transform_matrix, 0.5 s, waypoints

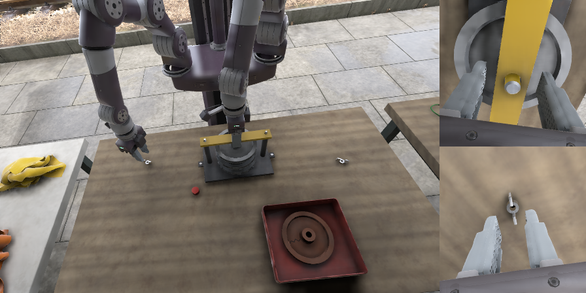R 373 -355 67, 0 0 -100, -91 41 0, 30. L 408 3 153, -1 0 -100, -100 0 1, 58. Base. Camera 855 -45 716, -59 -1 -81, 9 99 -8
right matrix: -0.413 -0.911 0.002 0.373 -0.911 0.413 0.001 -0.355 -0.002 -0.001 -1.000 0.067; gripper: 0.030
left matrix: 0.001 -1.000 -0.006 0.408 -1.000 -0.001 0.002 0.003 -0.002 0.006 -1.000 0.153; gripper: 0.058
base: 0.000 0.000 0.000

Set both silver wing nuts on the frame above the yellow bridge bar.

right matrix: -0.413 -0.911 0.002 0.373 -0.911 0.413 0.002 -0.355 -0.002 -0.001 -1.000 0.068
left matrix: -0.025 -1.000 -0.005 0.410 -1.000 0.025 0.003 0.017 -0.003 0.005 -1.000 0.198; gripper: 0.030
